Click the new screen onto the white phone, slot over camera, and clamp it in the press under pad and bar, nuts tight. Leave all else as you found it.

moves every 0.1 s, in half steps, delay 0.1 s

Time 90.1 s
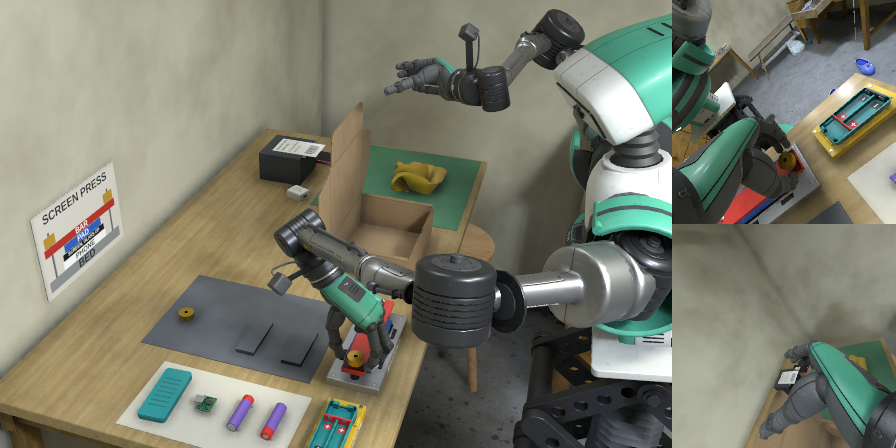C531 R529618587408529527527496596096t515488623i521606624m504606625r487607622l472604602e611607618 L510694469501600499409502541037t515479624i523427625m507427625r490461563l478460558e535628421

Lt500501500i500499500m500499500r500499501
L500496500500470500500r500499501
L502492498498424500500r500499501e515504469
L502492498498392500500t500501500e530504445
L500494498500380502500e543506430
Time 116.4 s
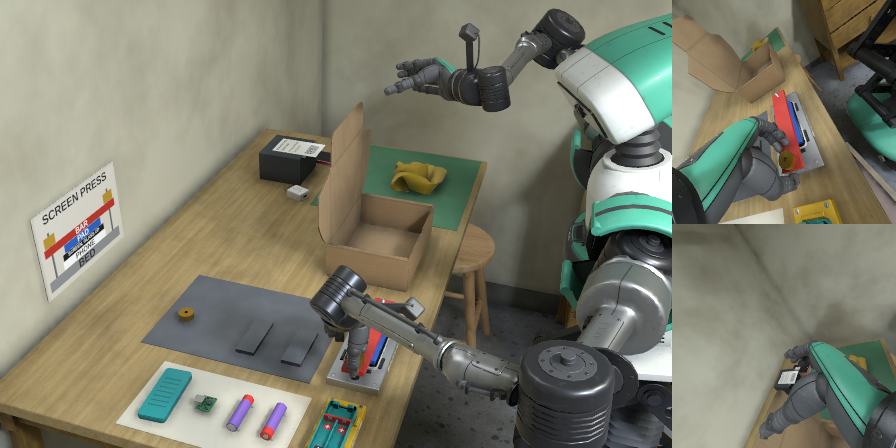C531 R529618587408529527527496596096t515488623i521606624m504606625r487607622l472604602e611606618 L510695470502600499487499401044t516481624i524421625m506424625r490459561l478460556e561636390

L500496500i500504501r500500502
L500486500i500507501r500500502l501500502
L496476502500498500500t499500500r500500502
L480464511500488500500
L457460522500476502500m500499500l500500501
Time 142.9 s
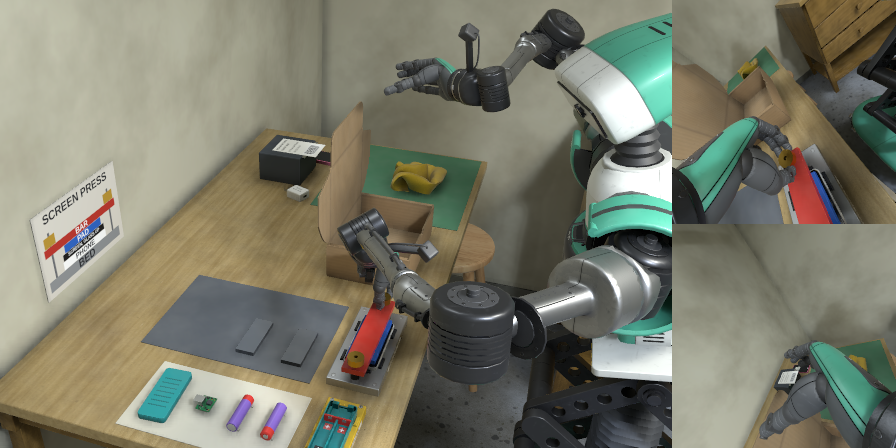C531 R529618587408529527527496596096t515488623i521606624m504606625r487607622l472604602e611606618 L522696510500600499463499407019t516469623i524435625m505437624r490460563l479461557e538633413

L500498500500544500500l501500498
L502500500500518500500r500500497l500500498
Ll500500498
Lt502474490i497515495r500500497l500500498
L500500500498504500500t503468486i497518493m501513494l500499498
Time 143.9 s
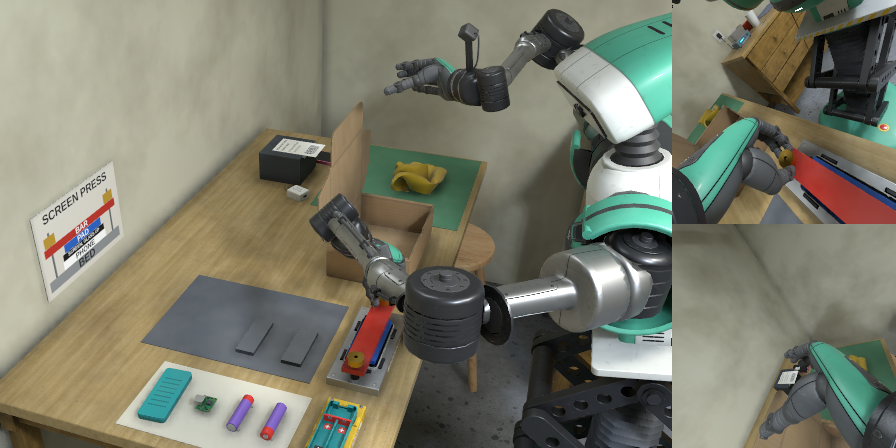C531 R529619587408529527527496596096t515488623i521606624m504606625r487607622l472604602e611606618 L522695511500600499423500436017t515469623i525436625m506438624r490459557l478459551e533636424

Lt503473489i496517494m500511495r500499499
L500500498500504500500t504467485i496519492m500514493r500498499
L500500498500532500500t505466484i496521492m499516493e489496530
L500500498498558500500
L498500498498544502500
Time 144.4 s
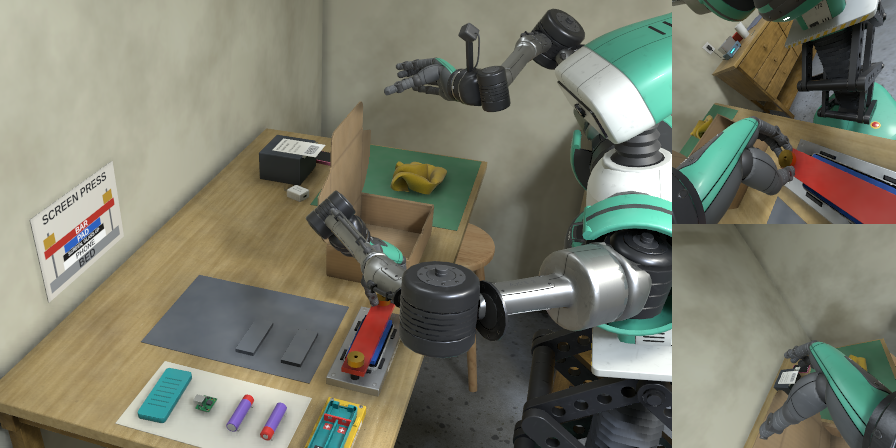C531 R529618587408529527527496596096t515488623i521606624m504606625r487607622l472604602e611606618 L522695510501600499411500455017t514469623i524436625m505437624r490457556l478458551e531635429

L498500498500516502500t505469486i497519493m501514494
L500500498t504475490i497516494m501510496
L500500498500500500500t504471488i497518493m501512495
Lt505467485i496520492m500514494
L498500498498504500500t505466484i497521492m500515493
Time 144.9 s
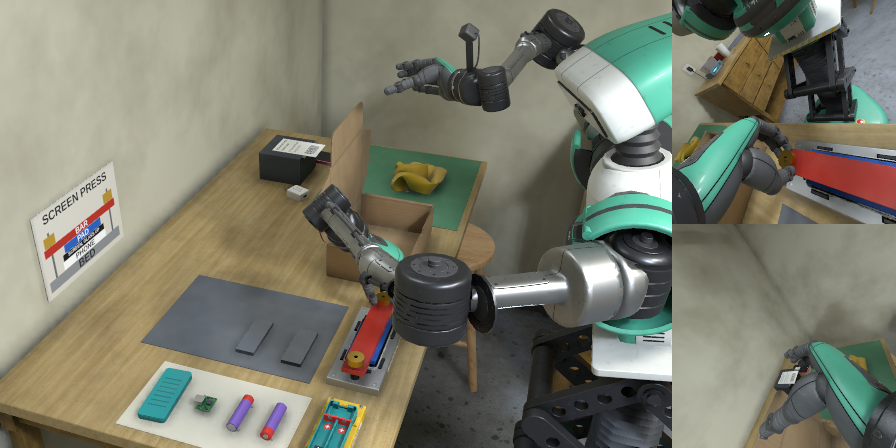C531 R529618587408529527527496596096t515488623i521606624m504606625r487607622l472604602e611606618 L522695511501600499407500462018t514469623i524435625m505437624r490457556l478458551e531636431

L498500498500532502500
L498500498500558502500e488498548
L498500498498544500500i496521491
L498500498498516500500
hold
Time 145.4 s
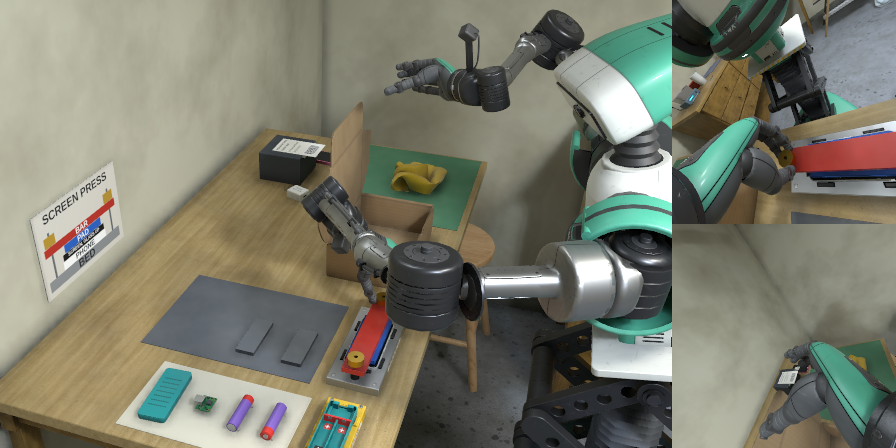C531 R529619587408529527527496596096t515488623i521606624m504606625r487607622l472604602e611607618 L522695511501600499400501490017t515468623i524436625m504438624r490457556l478458551e529636438

hold
L498500498500534502500
L498500498500562502500e494496548
L498500498498546500500
hold
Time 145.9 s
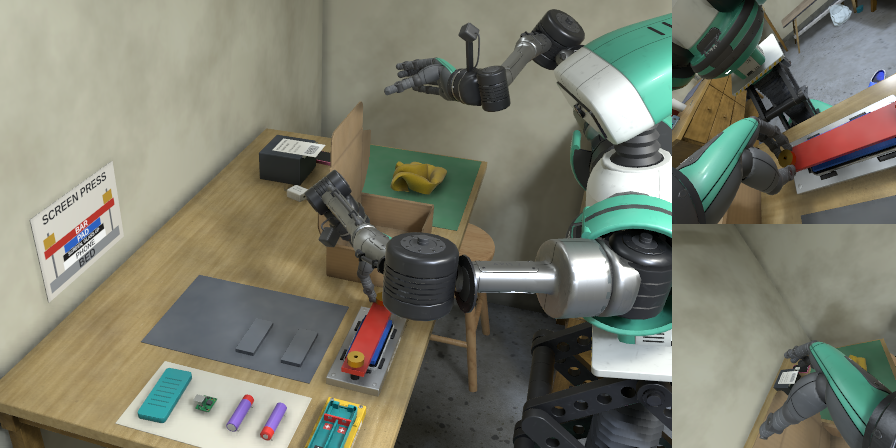C531 R529618587408529527527496596096t515488623i521606624m504606625r487607622l472604602e611607618 L522695511501600499402501519017t516468623i524435625m504438624r490457556l478458551e528636445

hold
hold
L496500496500500502500t501474490i497517494m501510496
Lt500491498i499506499m501504499
Lt500501500i500499500m500499500
Lt500501500
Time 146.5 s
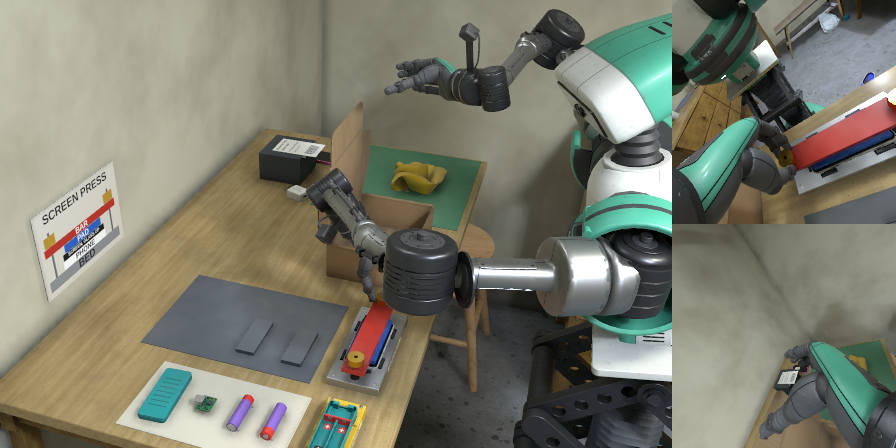C531 R529618587408529527527496596096t515488623i521606624m504606625r487607622l472604602e611607618 L522695511500600499402501521019t516469624i523434625m504437625r490457556l478458551e528636446

Lt500502500i500499500m500499500
L498500496t500502500i500499500m500498500
Lt500507500i500495500m500494500r500501501l500501501
Lt500508500i500491499m501490500r500501502
Li500493500m503491500r500502506l501502505
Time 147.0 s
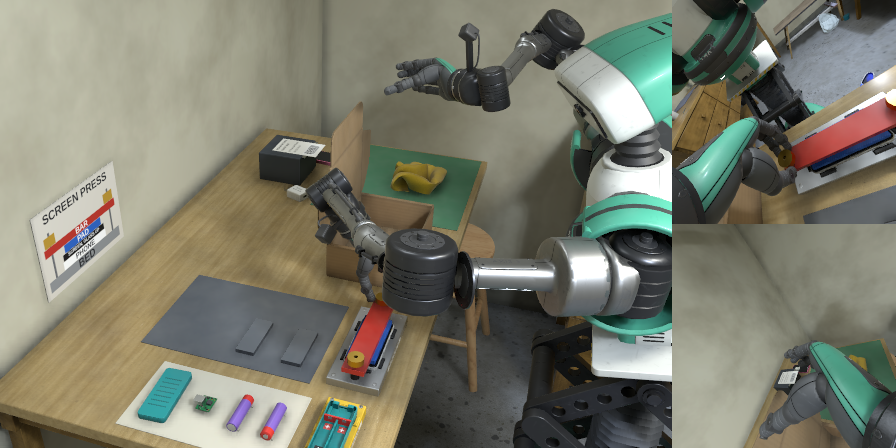C531 R529618587408529527527496596096t515488623i521606624m504606625r487607622l472604602e611607618 L521695510500600498402500521029t516474624i524430625m504431625r490457556l478459551e528636445

Lt499504500i500498500m503495500r500501504l501501504
Lt499502501m501499501r500503504l501501506
Li500502500m500502500r500501505
Ll500501504
Ll500500502
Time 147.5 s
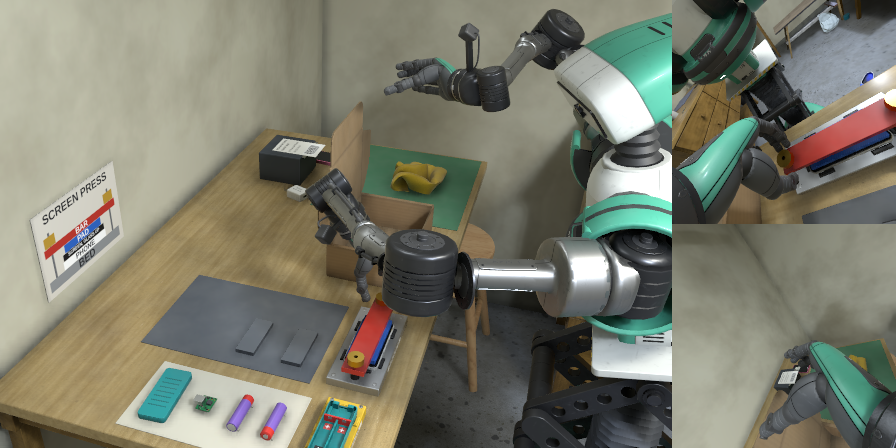C531 R529618587408529527527496596096t515488623i521606624m504606625r487607622l472604602e611607618 L521695510500600499402500520039t515480624i524426625m506426625r490460562l479460557e528635445

L500498500500494500500r500500502l500500501
L502494500500458500500r500500501
L502492498502420500500e509496434
L500494496502402500500e515494419
L500496498500398500500
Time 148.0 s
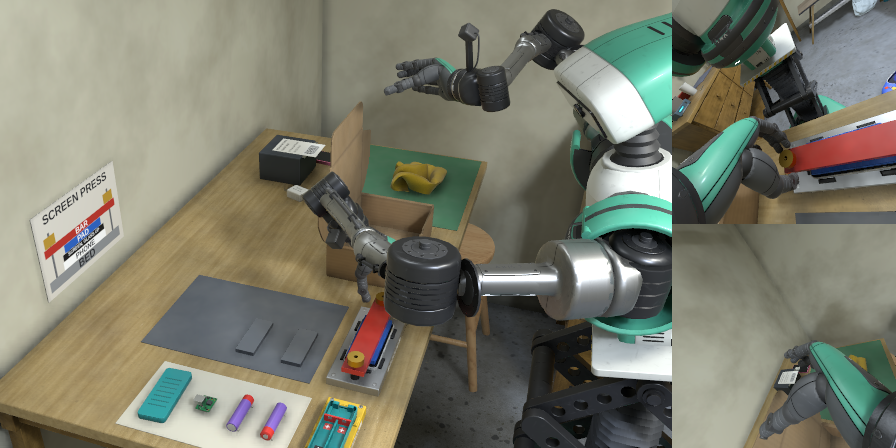C531 R529619587408529527527496596096t515488623i521606624m504606625r487607622l472604602e611607618 L521694510500600499402500482039t515480625i524426625m506427625r490460566l479461560e530635434

L502500500500398500500
L504504500502398502500t500496499i500502500m500502500e535490413
L502504500502398502500t500495499i500501500m500501500
L502502500502406500500t501485497i499506499m500506499r500499498l500500498
L502502500502440500500t500497500i500504500m500504500r500499500l501500500
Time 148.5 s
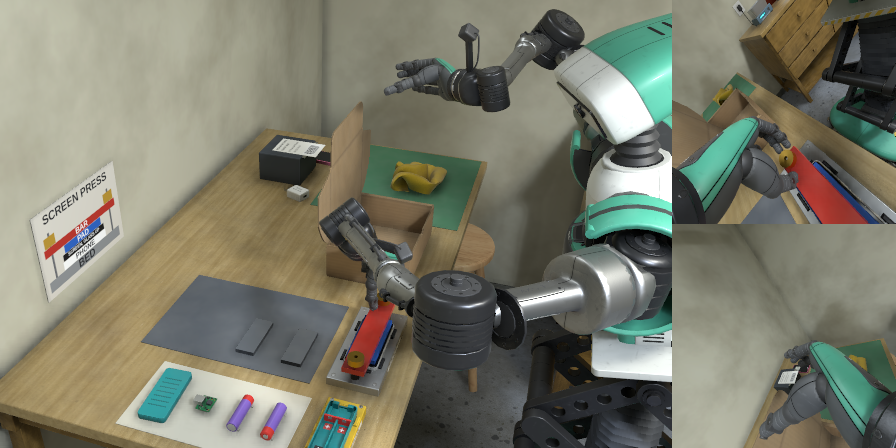C531 R529618587408529527527496596096t515488623i521606624m504606625r487607622l472604602e611607618 L522695510500600498456498410034t515476624i524428625m506428625r490460566l479461559e538633414

Lt500494501i500509501m500508501
Lt500505501i501510501m500510501r500500501l500500501
L500500502502500500500i500511500m500511500
Lt501486496i499505497m500504497r500500499l500500499
Lt503470489i497510494m500509493r500500497l500500497
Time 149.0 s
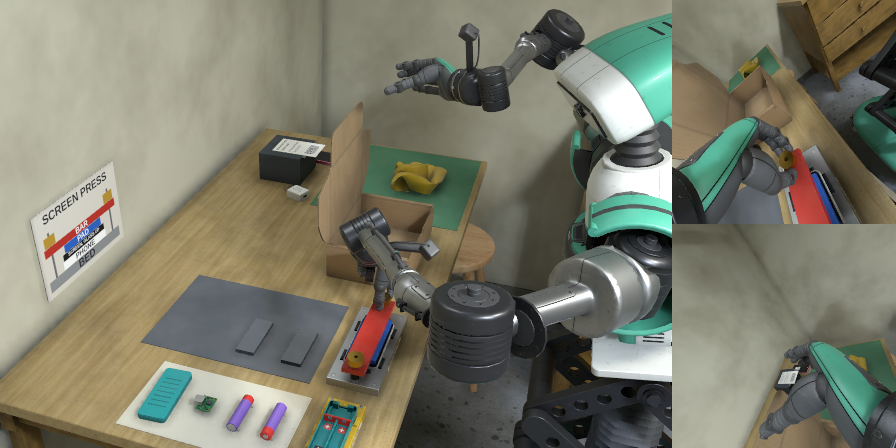C531 R529618587408529527527496596096t515488623i521606624m504606625r487607622l472604602e611607618 L522695511500600499473499404023t515476624i524438626m506438626r490459566l479461559e539633412

Lt504460483i497515492m499514491l501500497
L500498500500506500500t504464484i497517493r500500497e498494504
L500498500498534500500i497520492m499518491r500500497l501499498e487502520
L500498500500558500500l500500498
L500498502500544500500r500500497l500500498
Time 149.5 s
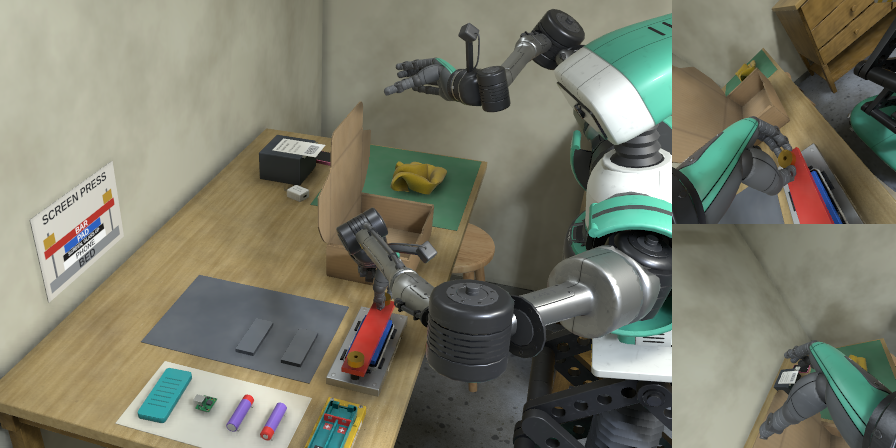C531 R529618587408529527527496596096t515488623i521606624m504606625r487607622l472604602e611607618 L522696510500600499463499407018t517469623i523436625m505437624r490459562l479460556e538633413

L502498500500518500500t501465484i498521492m500516493r500500497l500500498
hold
Lt501465484i498522492m501513494r499499497l500499498
L502498498500506500500
L502498496498534500500e487498526
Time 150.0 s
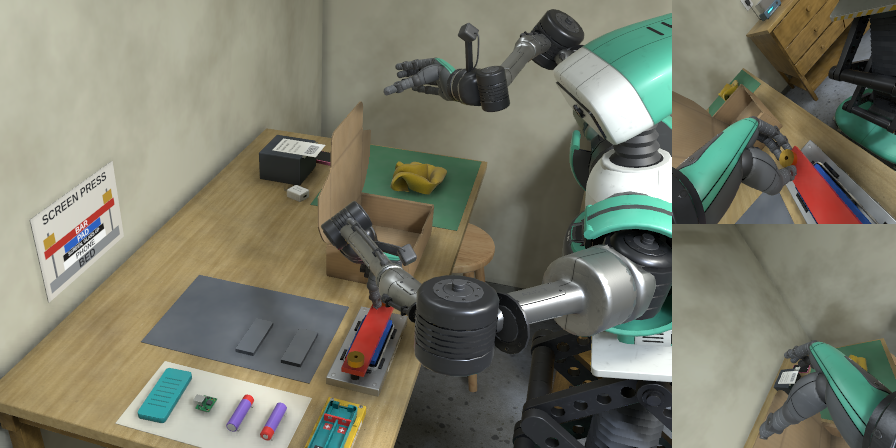C531 R529618587408529527527496596096t515488623i521606624m504606625r487607622l472604602e611607618 L521695511500600500445499416017t516469623i523435625m506439624r490459558l479460553e536635417

L504500496498558500500t502466484r500499499l500499499
L506500494498546498500t501467485i497524491l500499499
hold
L508500492498506500500i498526489m499510494r500499499
hold
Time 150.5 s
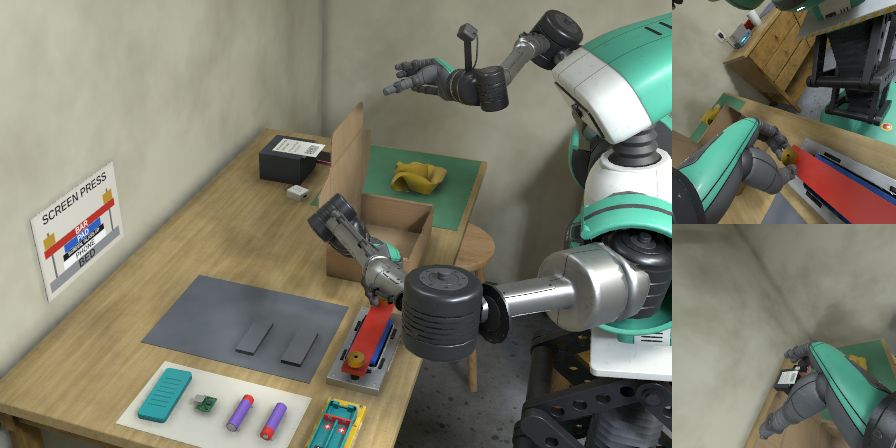C531 R528619587408530527527496596096t515488623i521606624m504606625r487607622l472604602e611607618 L521695511500600500424500435016t518468623i522433626m507441624r490458557l478458551e533635424

Lt498474489i499520493m499508496
Lt499491497i500507498m500503499
Lt500501500i500499500m500499500r500501500
Lt500501500i500498500m501499500
Lt500501500i500498500m501498500
L504500494t501501500i500498500m501498500
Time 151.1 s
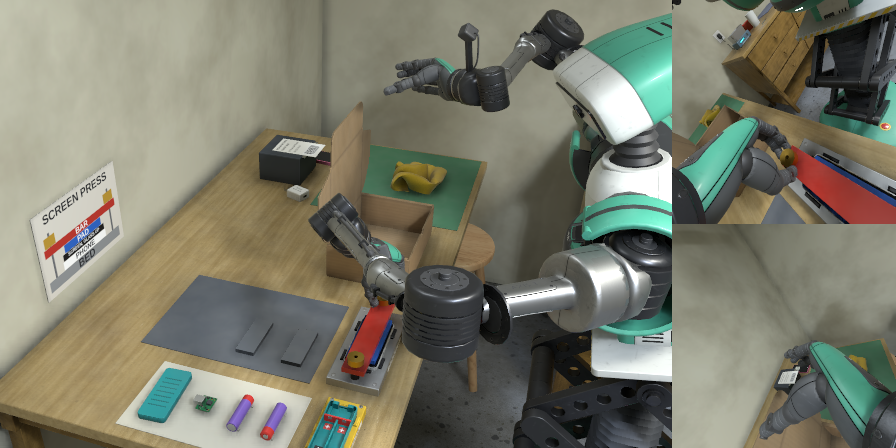C531 R529619587408529527527496596096t515488623i521606624m504606625r487607622l472604602e611607618 L521695511500600500424500436021t517471624i522431626m507439624r490458556l478458551e533635424

Lt500505500i500495500m500494500r500500502l500501501
Lt499513500i501491500m500486500r500501504
Lt498512500i501493499m499484500r500501503l501502505
Lt498507500i501497499r500501506
Lm500497501l500501503
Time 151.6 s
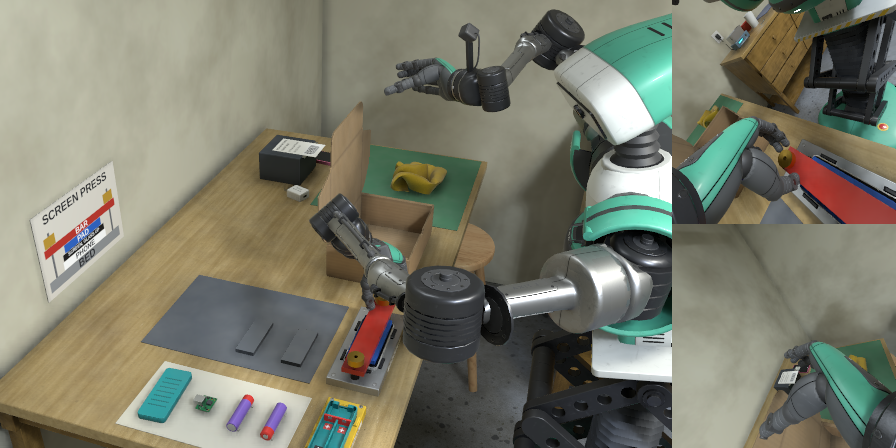C531 R529618587408529527527496596096t515488623i521606624m504606625r487607622l472604602e611607618 L522695510500600499423500436046t516483624i523423625m506421625r490460560l479460555e533635423

Li501501500m500502500r500500504l500500502
Lm500503501r500500502l500500502
Lm500502500r500500502
L500498500t500504500i500497500m500497500r500500502l500500502
L500488500t500509501i500491500m500491500
L500472498t500513500i500488500m500488500
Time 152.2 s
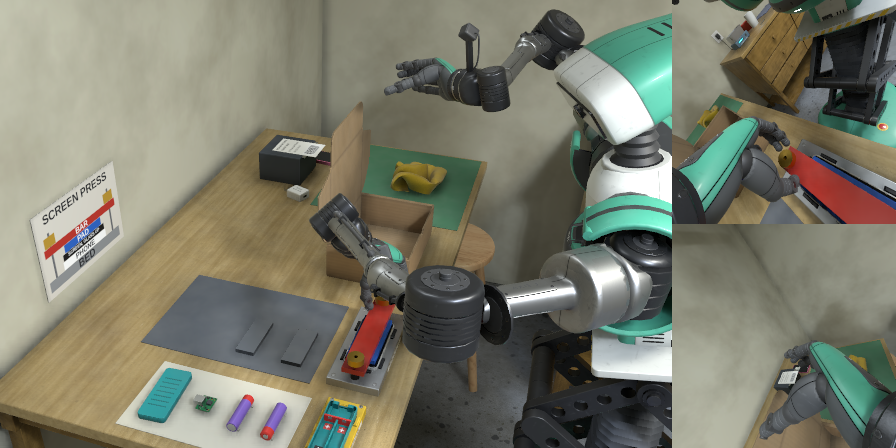C531 R529618587408529527527496596096t515488623i521606624m504606625r487607622l472604602e611607618 L522695510500600499423500436051t515486624i524421625m506420625r490460566l478461559e533635423

L502450494500496500500t500510500i500490500l501500501e506476490
L503432482498490502500m500495500e513468478
L500438452496470502500e532474441
L499456422496450502500e556488406
L500470404496440504500e574498393
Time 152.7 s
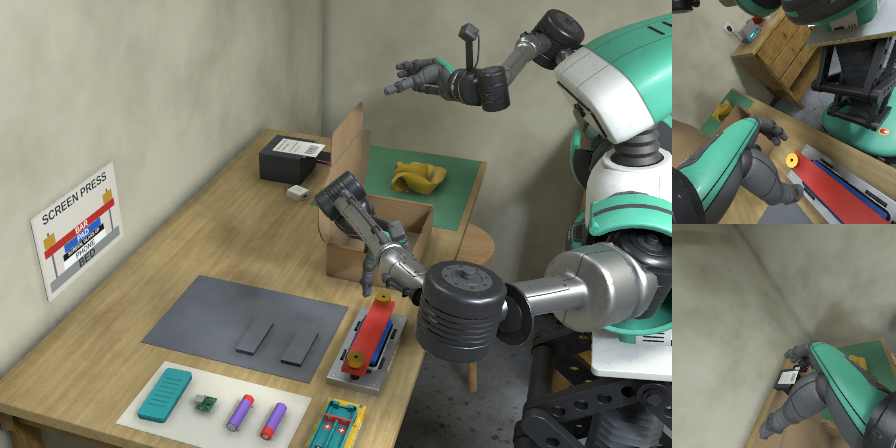C531 R529619587408529527527496596096t515488623i521606624m504606625r487607622l472604602e611607618 L522681501499600497439497421070t515496624i524411625m506411625r490460566l479461559e540629411

L502478398496436504500e588504395
L502482398494436502500
L500482400494436502500
L498482400492436502500
L498482400492436500500
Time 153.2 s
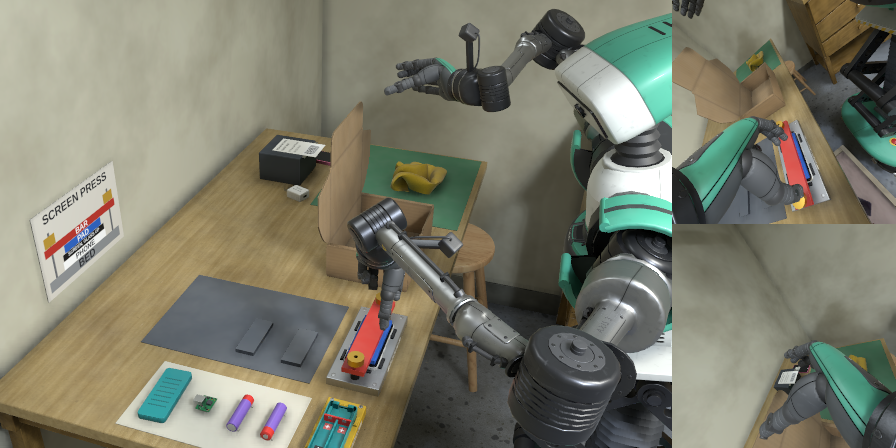C531 R529618587408529527527496596096t515488623i521606624m504606625r487607622l472604602e611607618 L522675474499600492494492401070t515496624i524411625m506411625r490460566l479461559e565634387

L500484406494440500500
L501486418494448500500
L500490440494462500500
L499492464496476500500
L499496484
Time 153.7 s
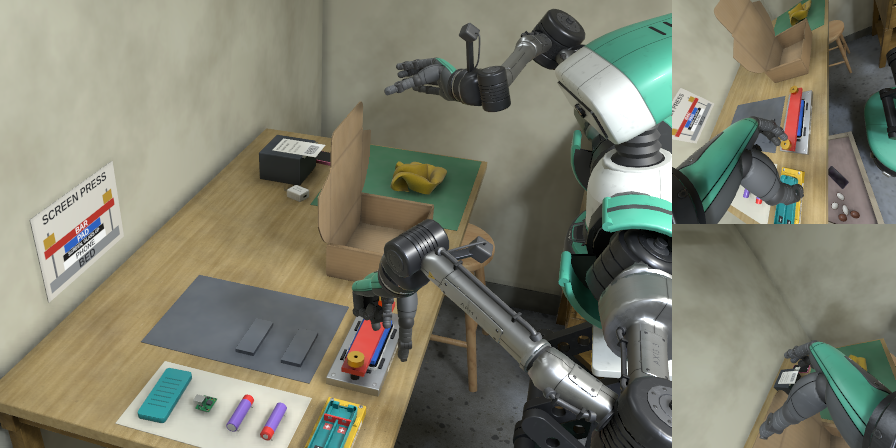C531 R529618587408529527527496596096t515488623i521606624m504606625r487607622l472604602e611607618 L522672455504599488535488407070t515496624i524411625m506411625r490460566l479461559e583641380

L498498496498498500500
hold
hold
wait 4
L500500502
hold
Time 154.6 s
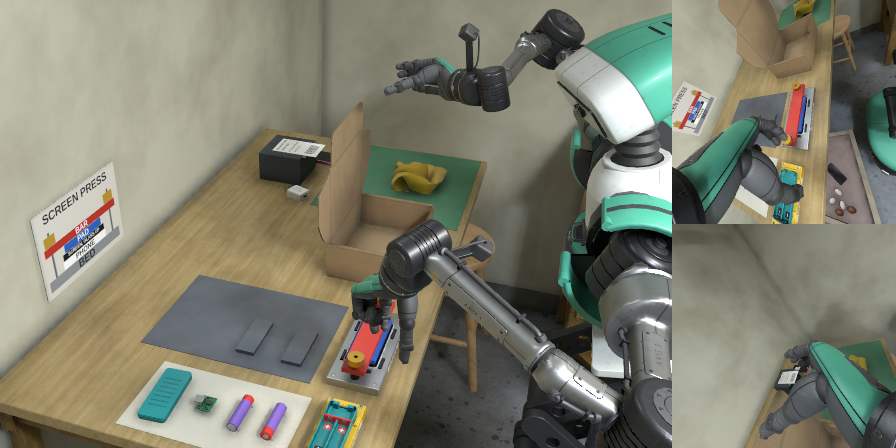C531 R529618587408529527527496596096t515488623i521606624m504606625r487607622l472604602e611607618 L522672454504599487536487408070t515496624i524411625m506411625r490460566l479461559e583641380

hold
hold
hold
hold
hold
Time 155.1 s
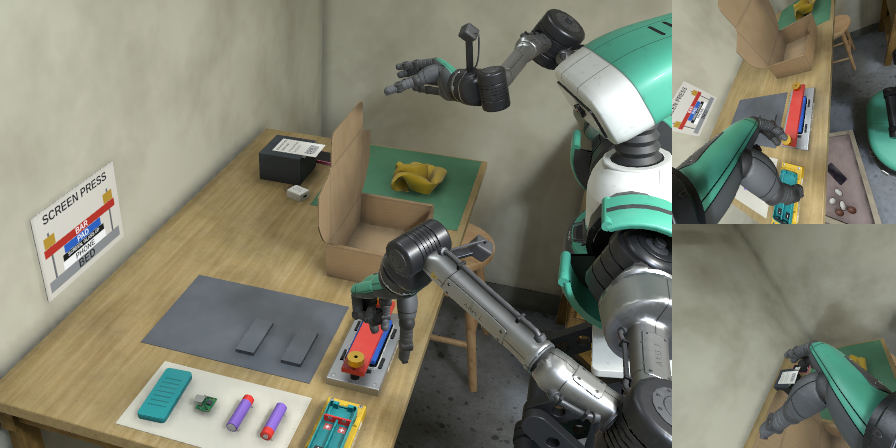C531 R529618587408529527527496596096t515488623i521606624m504606625r487607622l472604602e611607618 L522672454504599487536487408070t515496624i524411625m506411625r490460566l479461559e583640380

hold
hold
hold
hold
hold
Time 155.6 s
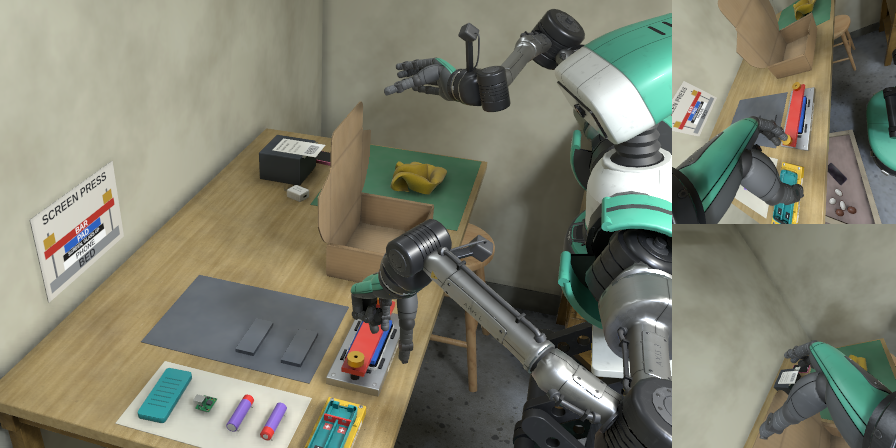C531 R529618587408529527527496596096t515488623i521606624m504606625r487607622l472604602e611607618 L522672454504599487536487408070t515496624i524411625m506411625r490460566l479461559e583640380

done
